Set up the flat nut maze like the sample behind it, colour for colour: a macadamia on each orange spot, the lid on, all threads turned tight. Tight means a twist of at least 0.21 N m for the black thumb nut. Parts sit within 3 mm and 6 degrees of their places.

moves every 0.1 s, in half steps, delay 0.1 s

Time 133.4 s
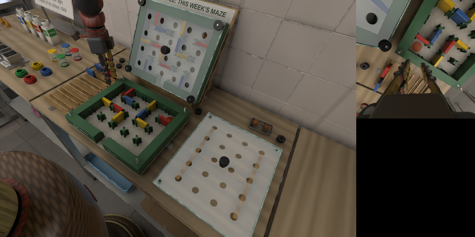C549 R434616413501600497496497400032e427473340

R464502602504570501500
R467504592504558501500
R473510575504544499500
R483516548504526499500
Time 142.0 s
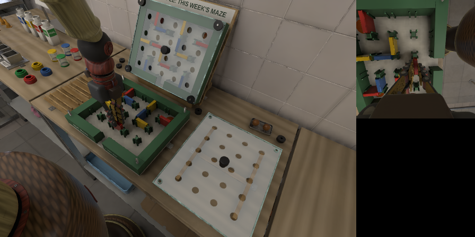C549 R452626357500600494444495417011e437463318

R497508499
R497508499
hold
R499496498500500500500
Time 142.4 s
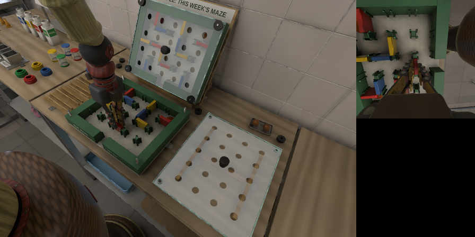C549 R452628357500600494444495417011e438465320

hold
hold
hold
hold
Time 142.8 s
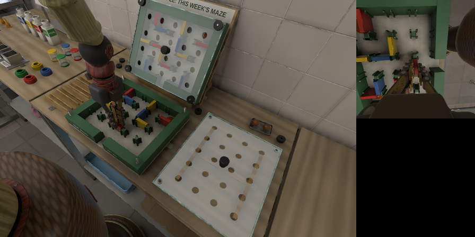C549 R452628357501600494444495417011e438465320

hold
R497498499501500502520
hold
hold
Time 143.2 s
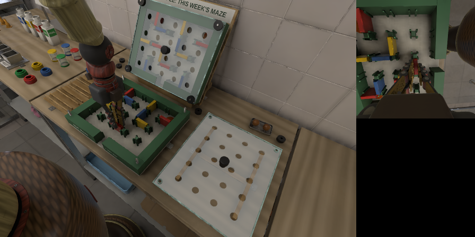C549 R452628357500600494444495417011e438465320

hold
hold
hold
R502496499
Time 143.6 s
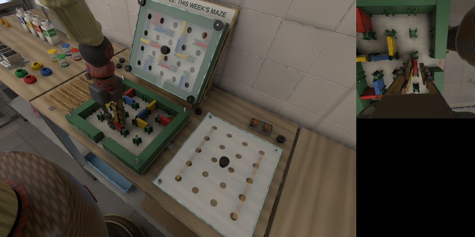C549 R452628357500600494444495417028e438465320

hold
R500494500
R499478498
R496458501
